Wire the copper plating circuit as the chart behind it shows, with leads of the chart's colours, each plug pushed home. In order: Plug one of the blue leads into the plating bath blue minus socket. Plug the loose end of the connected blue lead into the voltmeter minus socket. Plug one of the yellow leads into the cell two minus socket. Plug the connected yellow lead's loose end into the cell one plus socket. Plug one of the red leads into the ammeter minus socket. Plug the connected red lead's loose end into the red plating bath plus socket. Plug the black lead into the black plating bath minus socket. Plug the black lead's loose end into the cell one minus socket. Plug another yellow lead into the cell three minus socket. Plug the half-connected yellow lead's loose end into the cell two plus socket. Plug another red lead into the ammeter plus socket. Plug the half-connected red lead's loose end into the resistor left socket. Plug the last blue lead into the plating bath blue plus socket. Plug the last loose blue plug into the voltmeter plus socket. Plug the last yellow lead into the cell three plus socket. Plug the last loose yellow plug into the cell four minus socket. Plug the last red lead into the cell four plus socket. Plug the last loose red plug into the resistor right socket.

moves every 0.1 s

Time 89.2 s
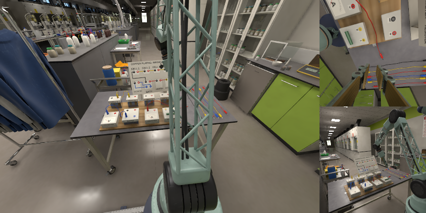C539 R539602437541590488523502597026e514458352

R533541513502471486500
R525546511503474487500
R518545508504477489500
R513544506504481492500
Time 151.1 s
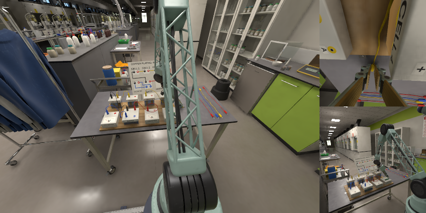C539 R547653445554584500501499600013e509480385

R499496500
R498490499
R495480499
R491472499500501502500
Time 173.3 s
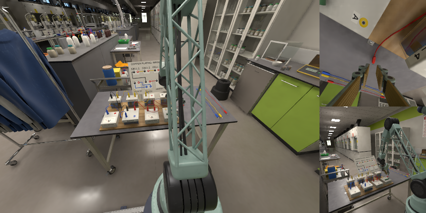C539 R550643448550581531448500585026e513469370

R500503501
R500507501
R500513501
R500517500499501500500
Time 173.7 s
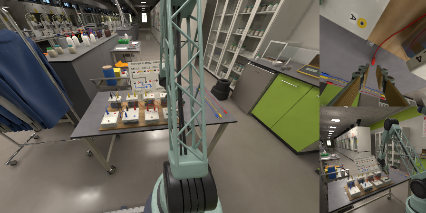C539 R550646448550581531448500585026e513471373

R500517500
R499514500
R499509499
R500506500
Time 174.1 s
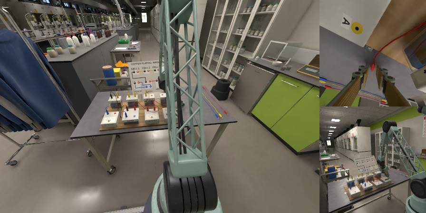C539 R550653448551581530448501586026e512475378

hold
hold
hold
R500500500500500500474
hold
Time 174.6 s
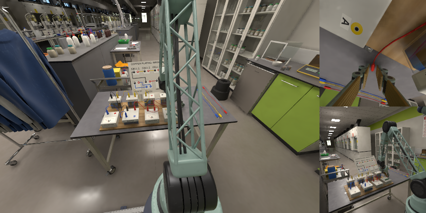C539 R550653448550581530448500586026e512475379

hold
hold
hold
hold
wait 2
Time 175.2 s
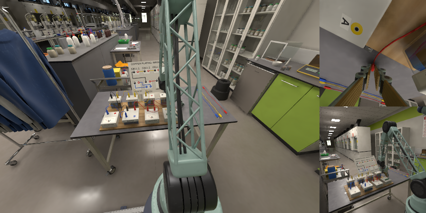C539 R550653448550581530448500586012e512475379

R499496500
R498490500
R496481499500500501500
R494476496499501502500
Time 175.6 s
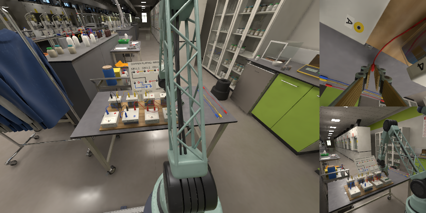C539 R549647447550581530448500586012e512472375

R492473489497502505500
R491474484495503508500
R492479481494503511500
R493486480493504513500
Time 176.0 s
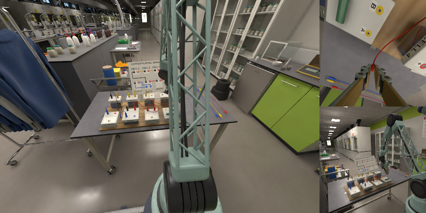C539 R545637441541588523452499588012e515463361

R493491479492504513500
R493491478492504513500
R493491478493504514500
R493492477493504515500
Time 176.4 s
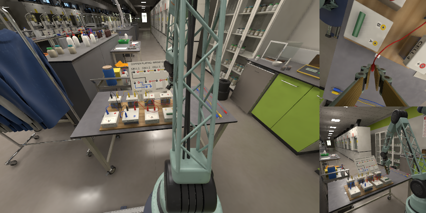C539 R542633431525596513457499590012e521458352

R493492477493504515500
R493492477493505515500
R493492475492505516500
R491491473492505518500
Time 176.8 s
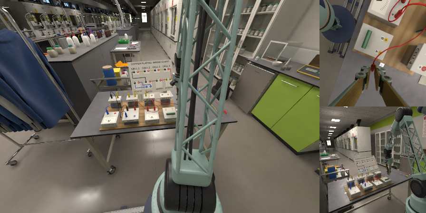C539 R540630423508600504462500593012e527454345

R489490471492506521500
R487488472491506523500
R481488479490507528500
R475488491490508532500
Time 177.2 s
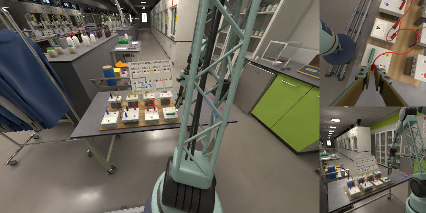C539 R533624411472596493473499596012e536453342

R469490509491509533500
R467494523492509533500
R470501527494507529500
R478509523497506523500
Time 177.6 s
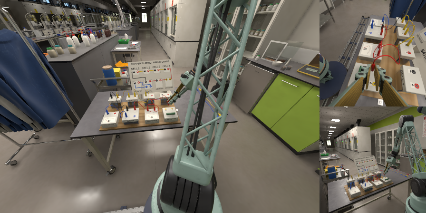C539 R520622419436576488482501598012e549464358

R486516514499505515500
R493519506500503508500
R498516502
R499511500
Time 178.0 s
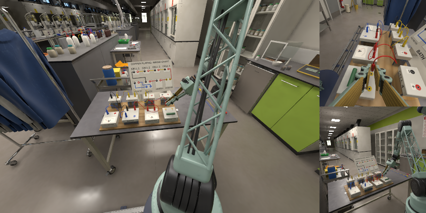C539 R517629422428568490486500599012e556473370

R500505499
hold
hold
hold
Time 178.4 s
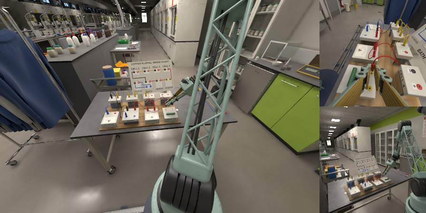C539 R517630422428569490486500599012e556473370

R500502500
R500504500
R500507500500500501500
R500508500
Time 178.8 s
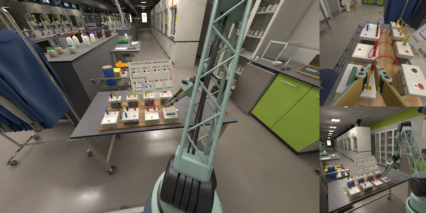C539 R517632422428569490486500599012e556474372

R500509500
R500509500
R500509500
R500509500
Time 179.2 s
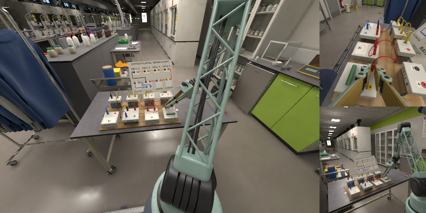C539 R517635422427568490486500599012e558476374

R500510500
R500510500
R500511500
R500511500
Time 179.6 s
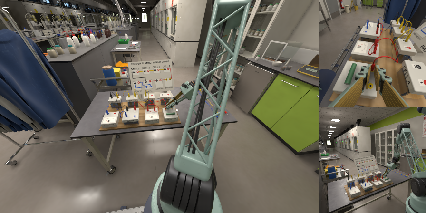C539 R517638422426567490486500599013e559478376

hold
hold
R500504500
R500501500499500497513
R500500500
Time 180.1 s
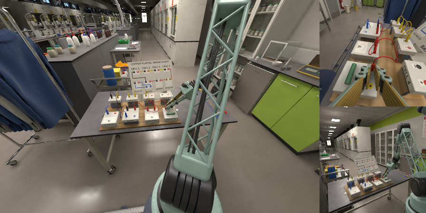C539 R517638422426567490486500599012e559478376

hold
hold
R500499501
R502497501
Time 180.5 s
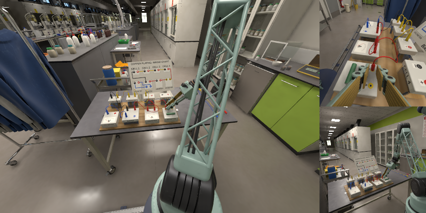C539 R517638422428568489486501599026e558478376

R506494501
R511487501501502498500
R514479501501504496500
R514469501501507492500
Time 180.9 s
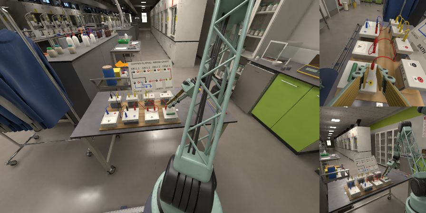C539 R521632423429570492489500599026e558473370

R513464503501510488500
R509461501500512485500
R508463501499513484500
R507464501498513484500
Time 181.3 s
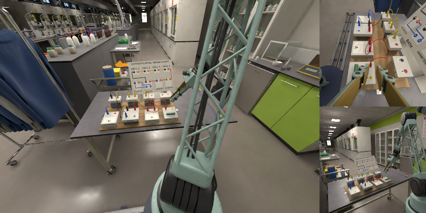C539 R526617423444583503506501600026e547458348

R510466501498513483494
R517470500497514481500
R523474500495516481500
R532484500494517480500
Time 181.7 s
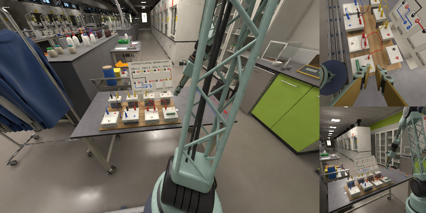C539 R533603423468594509528500596020e536448328

R541494500492517480500
R546502500491517480500
R550510500489518479500
R552516499487519479500
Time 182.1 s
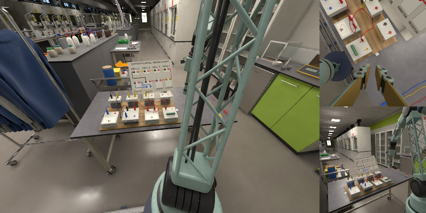C539 R552603423496600501552501586020e534449329

R554521498485520479500
R556523498483520479500
R553522498482519480500
R550522499482518482500
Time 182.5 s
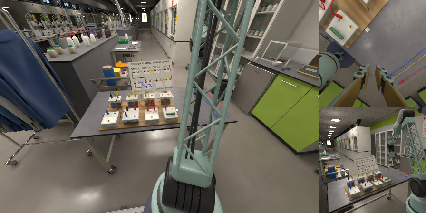C539 R571610423517597481572501569020e538458351

R546520498482516484500
R544519497482515487500
R542519497483515488500
R541519497483514489500
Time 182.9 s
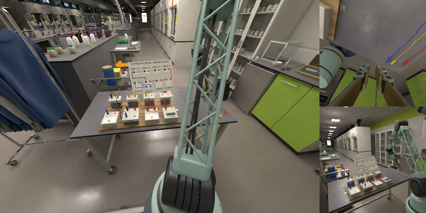C539 R590617422525585453587501549020e548475375

R538518498482514491500
R537517498482513492500
R537519497483513494500
R535519497483512495500
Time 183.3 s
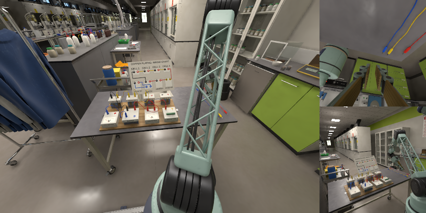C539 R609625422520566428596500527020e562496395

R533522497484511496500
R527528498486510496500
R520532497489507497500
R511532498493503499500
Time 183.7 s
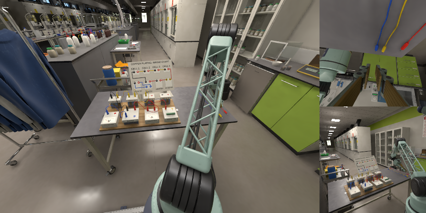C539 R620635421510551414599499511020e576520407

R503527498
R500519499
R500512500
hold
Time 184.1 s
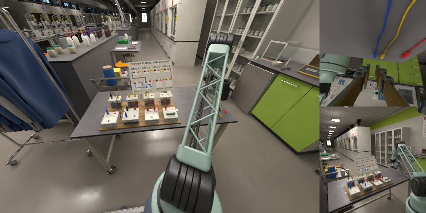C539 R621644421510548413599500511020e578527411

R500502500500500500500
hold
hold
R500504499501500500500
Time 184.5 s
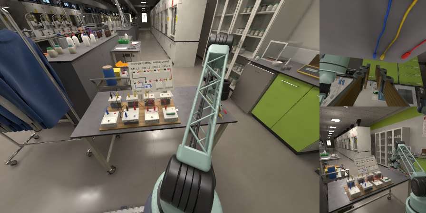C539 R621644421510548413599500511020e578528411

R501508499
R501513498501500500500
R500518498502500501500
R500518498
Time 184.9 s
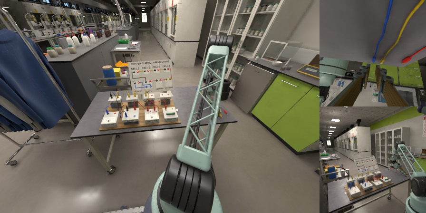C539 R621649420509549414599500511020e579529412

R500515499
R500510499
R500506500
R500503500
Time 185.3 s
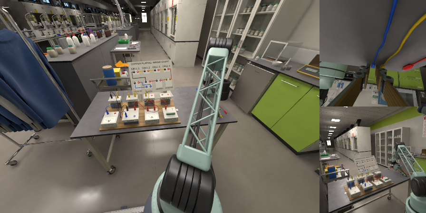C539 R621654420509550414599500511020e580532413

hold
hold
R500500500501500500480
hold
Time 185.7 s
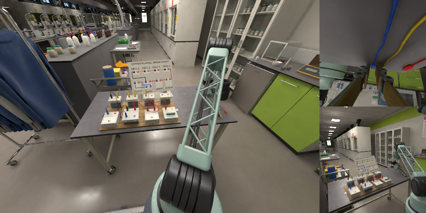C539 R621654420509550414599500511020e580532413

hold
hold
hold
hold
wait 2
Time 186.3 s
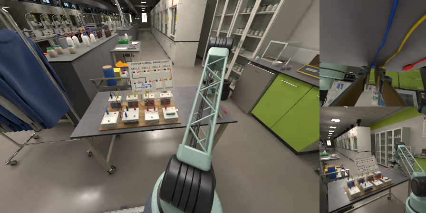C539 R621654420509551414599500511012e580531413

R500495500
R500489500
R496479499
R491471499501500500500
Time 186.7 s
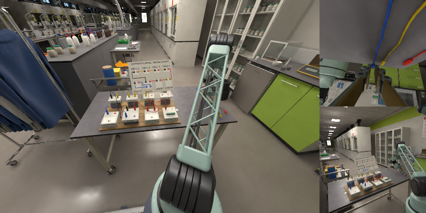C539 R620648419509551414599500511012e579528411

R481463497503499500500
R471460494504500500500
R460458492505500501500
R454459491506500501500
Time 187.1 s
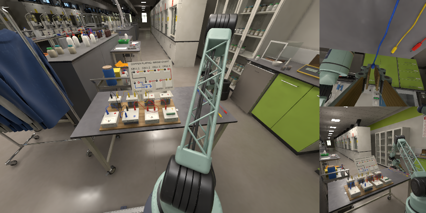C539 R607632417511557419599499513012e569509403

R450459490506501502500
R449458490507501502500
R449458491507502502500
R449458490506502502500
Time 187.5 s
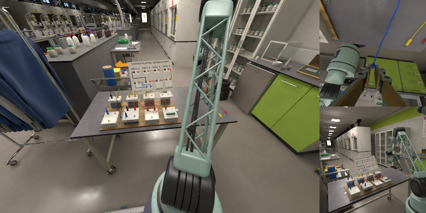C539 R585614412512566426599498514012e553487388

R450459491506501503500
R449459490506501503500
R449459490506501502500
R449459490506501502500
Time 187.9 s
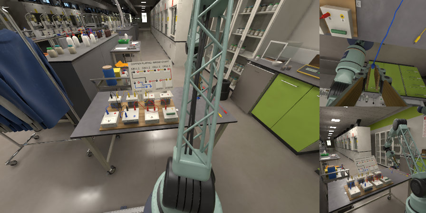C539 R564597408512574433599498515012e539470370

R449459491506501503500
R450460491506502503500
R456461494506502503500
R465464498507501503500
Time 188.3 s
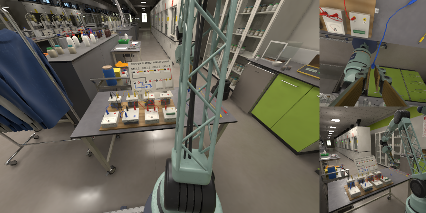C539 R544580404511581442599498515012e528457351

R484470508509501504500
R503476519512501504500
R524483531514501504500
R537487538516501503500
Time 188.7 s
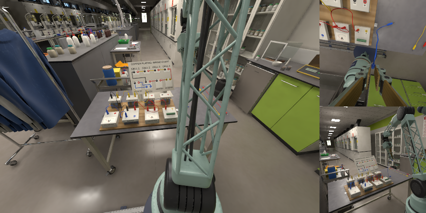C539 R548570414506590457599501514012e529452340

R545490542517500502500
R546490543518500501500
R546490544519500500500
R546490542519499500500
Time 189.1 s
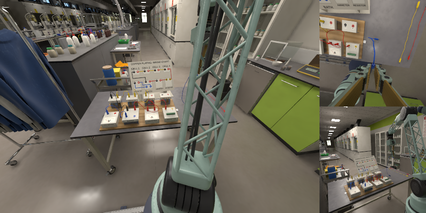C539 R566566432501598479599502514012e536452339

R542490538517499500500
R536492533515500500500
R526494524512500499500
R517497516509500499500
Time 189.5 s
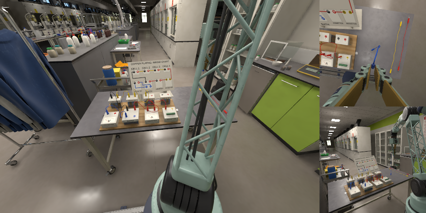C539 R579562444499600497599501515012e542453338

R508498508
hold
hold
hold
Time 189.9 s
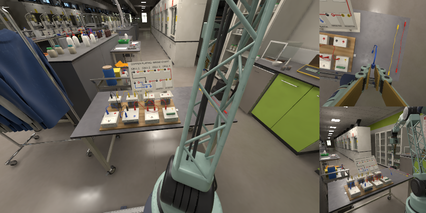C539 R581562445500600500599500515012e542452336

hold
hold
hold
hold
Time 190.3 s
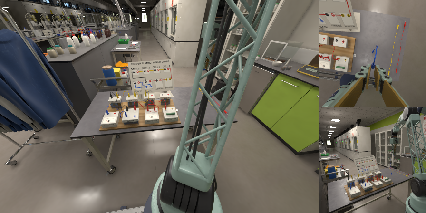C539 R581562445500600500599500514012e542452336

R500489500
R500476500
R497458499
R494445499499499500500
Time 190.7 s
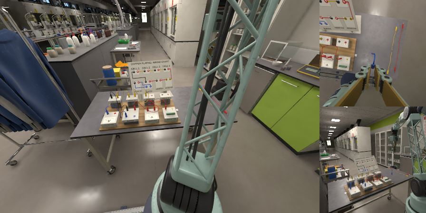C539 R580553445500600500599499514012e541451334

R489433497498499500500
R485430496497498500500
R479432494496497500500
R475438493495496500500
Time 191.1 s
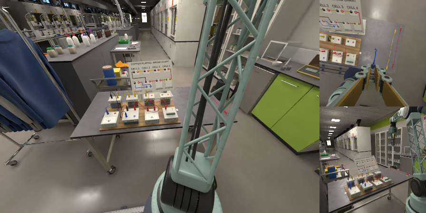C539 R573520443502600498598499518012e539450332

R469453492494496500500
R464469491494495500500
R458486489493494500500
R454496487493493500500
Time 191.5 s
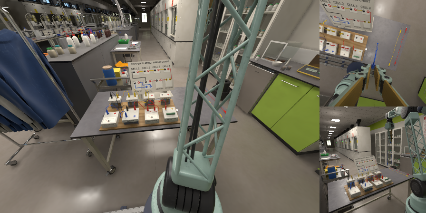C539 R557508438504599491597498526012e533450333

R449501486493493500500
R444501484493492499500
R440501484494490500500
R437501483495489500500
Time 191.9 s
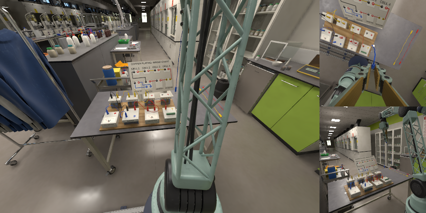C539 R534509431509598483592498539012e524448330

R436500483496489501500
R435500483498489502500
R436501483499488502500
R436501482499488503500
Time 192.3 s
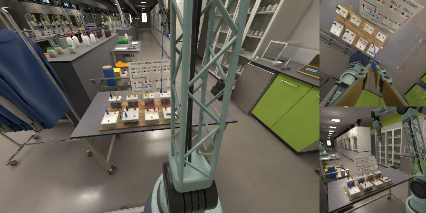C539 R507509424514598483584497554012e515447324

R435500483500487504500
R435500484502487505500
R435501484503486506500
R436501484503486506500
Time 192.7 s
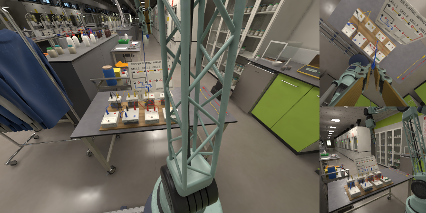C539 R483509418514598488573497568012e509445317

R436500484503486507500
R435500484504485508500
R435501484504485509500
R435501484503485509500
